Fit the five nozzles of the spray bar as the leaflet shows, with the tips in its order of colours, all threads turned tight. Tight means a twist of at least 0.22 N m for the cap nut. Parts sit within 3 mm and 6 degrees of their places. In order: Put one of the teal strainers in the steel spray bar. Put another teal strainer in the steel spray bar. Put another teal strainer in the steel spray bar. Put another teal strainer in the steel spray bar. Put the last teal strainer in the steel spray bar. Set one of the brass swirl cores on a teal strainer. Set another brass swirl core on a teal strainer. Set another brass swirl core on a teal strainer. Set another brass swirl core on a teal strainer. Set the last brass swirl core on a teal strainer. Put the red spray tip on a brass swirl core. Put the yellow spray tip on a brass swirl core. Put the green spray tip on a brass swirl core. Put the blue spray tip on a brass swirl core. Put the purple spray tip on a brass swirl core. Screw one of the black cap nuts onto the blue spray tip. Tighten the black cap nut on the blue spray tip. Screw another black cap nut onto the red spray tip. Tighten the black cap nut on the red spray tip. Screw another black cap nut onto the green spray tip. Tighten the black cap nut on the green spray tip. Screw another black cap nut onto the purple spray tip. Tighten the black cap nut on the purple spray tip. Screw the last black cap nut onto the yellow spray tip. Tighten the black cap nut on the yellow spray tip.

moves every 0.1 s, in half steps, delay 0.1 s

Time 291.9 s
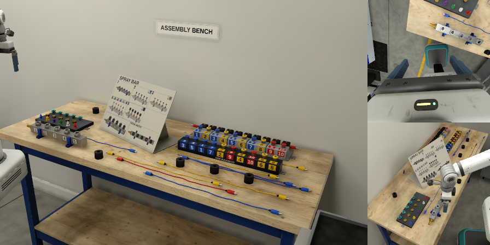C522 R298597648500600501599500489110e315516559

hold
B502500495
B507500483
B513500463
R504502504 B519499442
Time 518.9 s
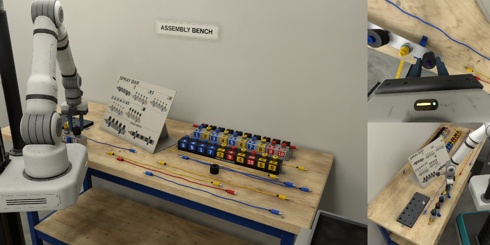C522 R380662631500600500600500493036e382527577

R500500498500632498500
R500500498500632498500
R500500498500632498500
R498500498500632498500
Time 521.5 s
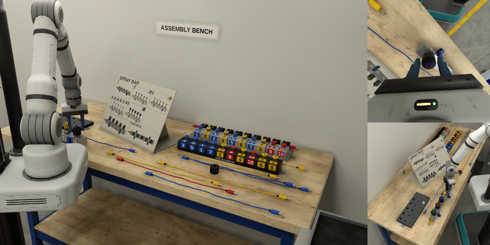C522 R380663630500600500410500457044e382527577

R500500500500370500500
R500500498500368500500
R500498500500370502500
R500498500498370502500
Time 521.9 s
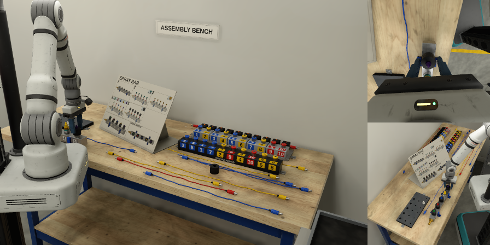C522 R380663630500600500477500403044e382527577

R500500500498370500500
R500500500500368500500
R500500500500370502500
R500500500500370502500
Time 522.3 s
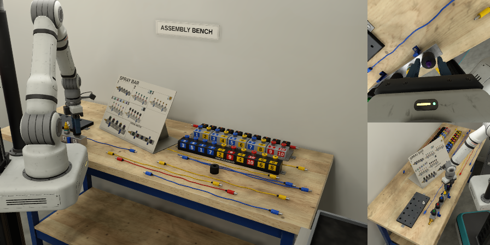C522 R380663630500600500562500421044e382527577

R500500500500370500500
R500500500500368500500
R500498500500370500500
R500500500500370500500
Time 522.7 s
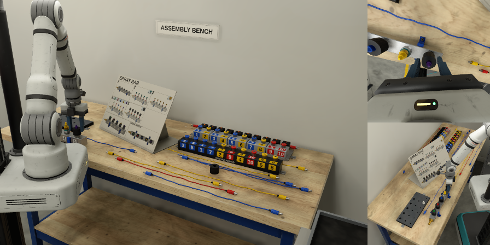C522 R380663630500600500600500499044e382527577

R500500500500370500500
R500500500498370500500
R500500500498370500500
R500500500500368502500
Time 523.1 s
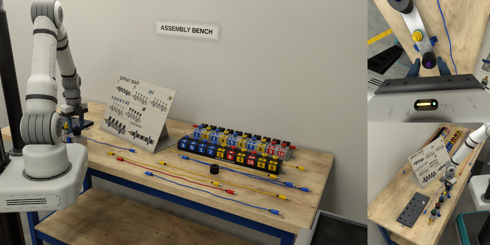C522 R380663631500600500563500577044e382527577

R500500498500376502484
R502498500500420500500
R500500500500466500500
hold
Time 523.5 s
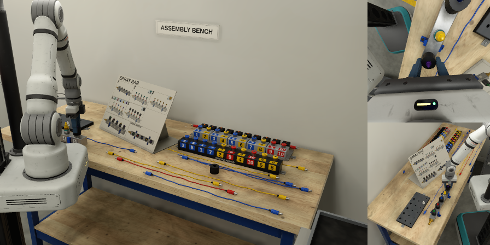C522 R380663631500600500499500600036e382527577

R500500498500508500500
R500500498500550500500
R500500498500596500490
R500500498500624500500
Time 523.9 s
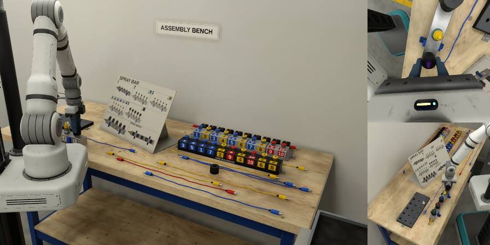C522 R380663631500600500519500598036e382527577

R500500498500630498500
R500500498500630498500
R500500498500630498500
R500498498500630498500
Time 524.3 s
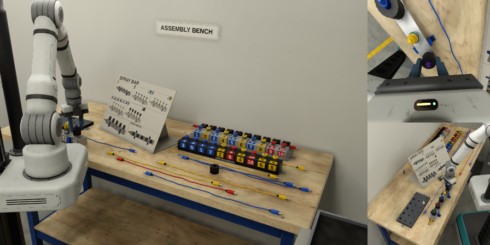C522 R380663631500600500588500548036e382527577

R500498498500630498500
R500498498500630498500
R500498498500630498500
R500498498500630498500
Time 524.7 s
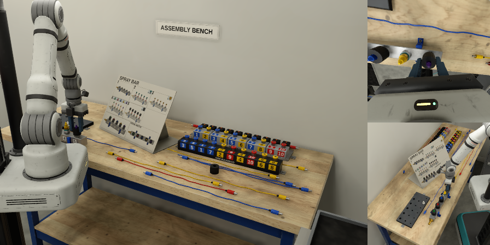C522 R380663631499600500592501461036e382527577

R500498498500630498500
R500498498498630498500
R500498498498630498500
R500498498498630500500
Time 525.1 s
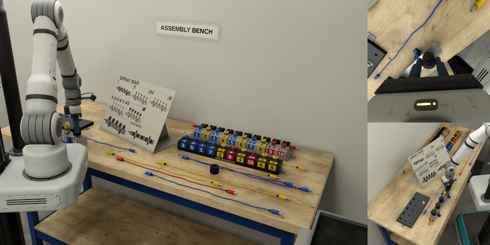C522 R380663631500600500528500404036e382527577

R500498498500630500500
R500498498500630500500
R500498498500624500500
R500498498498600498500
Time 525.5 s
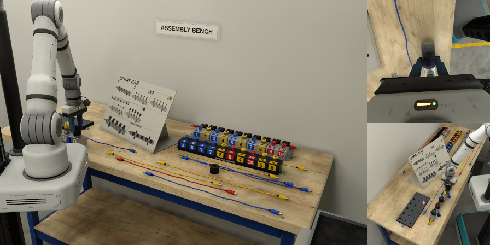C522 R380663631500600500443500418036e382527577

R500498498498572500500
R500498498500546500500
R500498498500530500500
hold
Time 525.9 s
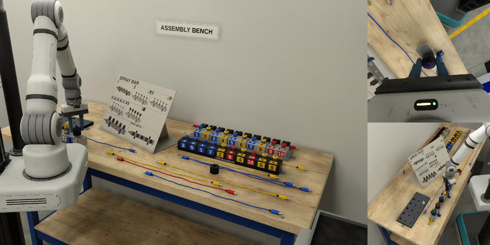C522 R380663630500600500413500451036e382527577

R498498500500506500500
hold
hold
R498498500500502500512
hold
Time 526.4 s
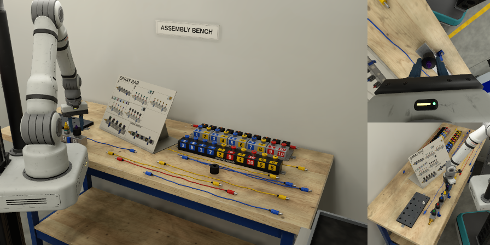C522 R380663630500600500411500454035e382527577

hold
hold
R502498500500500500503
R502480500500496500500
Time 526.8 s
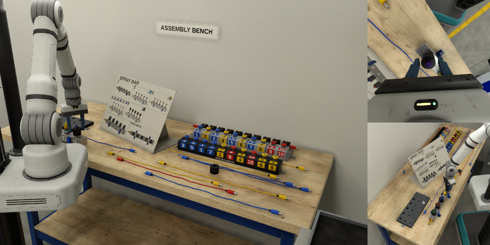C522 R380663630500600500411500455050e382527577

R504458498500490500500
R514428496500482500500
R532412489500476500500
R568414477500472500500
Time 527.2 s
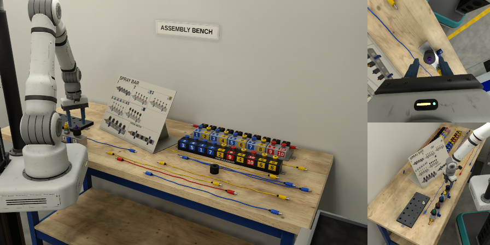C522 R381653630500600500415500447050e382524571

R601432462500470500500
R625456456498468500500
R633470453498468500500
R635482453498468500500
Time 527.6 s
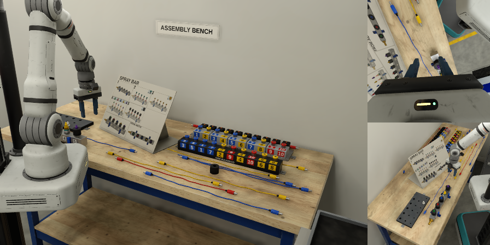C522 R402640622500600500428500431050e388518556

R637490451500468500500
R639496451500468500500
R639500451500468498500
R639504453500468498500
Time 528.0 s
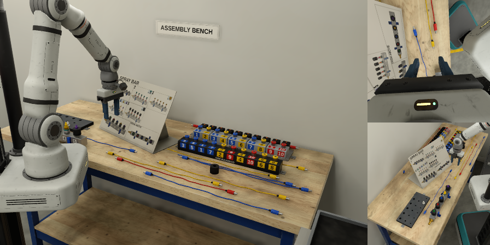C522 R429638612499600501445500417050e395518550

R637508453498468498500
R639512453498468500500
R639516453500468498500
R639518451500468498500
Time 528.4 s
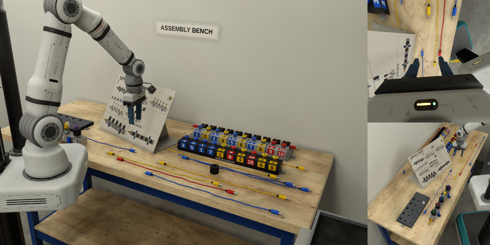C522 R452639603499600500462500408050e405519551

R637520451500468498500
R637524453500468498500
R637528453500468498500
R637532453500468498500
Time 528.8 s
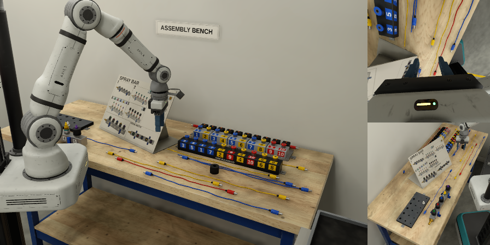C522 R479643593500600501483500401050e420524552

R637536455500468500500
R635540455498468500500
R633546455498468498500
R629554455500468498500
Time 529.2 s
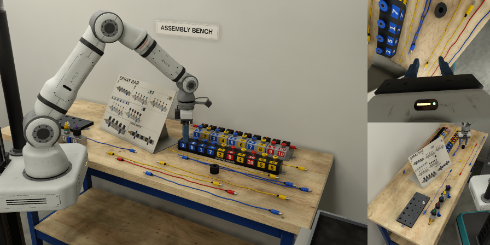C522 R509650582499600500508500400050e438534552

R625562458500468498500
R607572464500470498500
R583576472500472498500
R552566483500478498500
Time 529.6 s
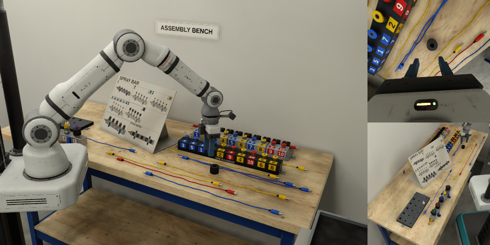C522 R531662573499600500529500404050e456549551

R526548493500486498500
R508526500500492498500
hold
hold
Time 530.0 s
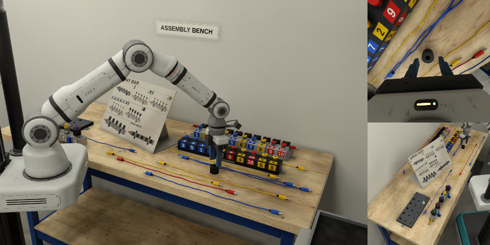C522 R536670572500600500538500407050e463558551

hold
R498512504
R498522504
R498530504
R498530502
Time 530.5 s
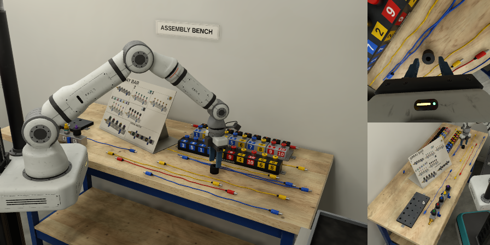C522 R536673572500600500538500407050e464559551

R498524500
R500516500500500500478
R500506500
hold
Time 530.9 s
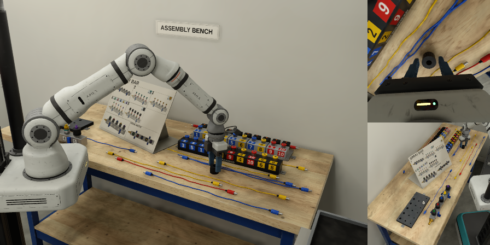C522 R536677573500600500538500407050e465561552

R500500500
hold
R500500498
R500498498500498500500
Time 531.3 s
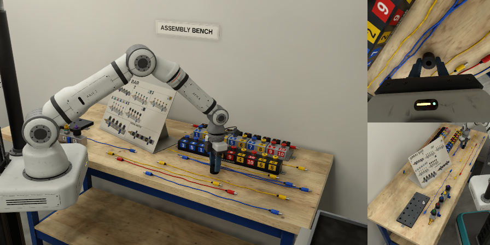C522 R536678573500600500538500407036e465562552

R498482500500490500500
R496460502500476500490
R478426508500456500500
R456404515500438502500
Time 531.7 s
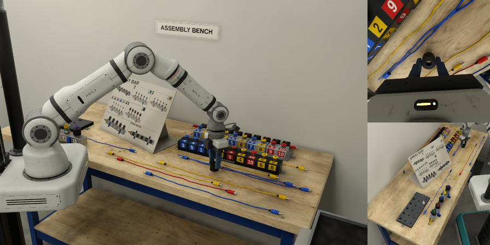C522 R536673573501600500548500412036e464560551

R426400525500424502500
R405414534500418502500
R387432540500416500500
R377446544500416500500
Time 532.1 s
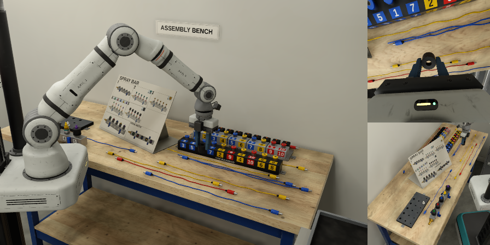C522 R521655579500600500585500448036e451544552

R373458544500416502500
R371466547500416502500
R371474547500414502500
R369478547500414502500
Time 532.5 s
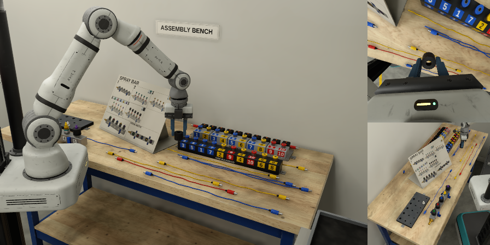C522 R496646588501600500600499503036e433531553

R369482547500416502500
R369486547500416502500
R369490547500416502500
R369492549500416502500
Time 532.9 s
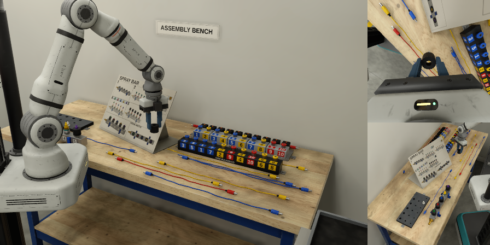C522 R470643598501600499581500558036e417524553

R369496549500416502500
R367498549500414502500
R367500549502414502500
R369500549502416502500
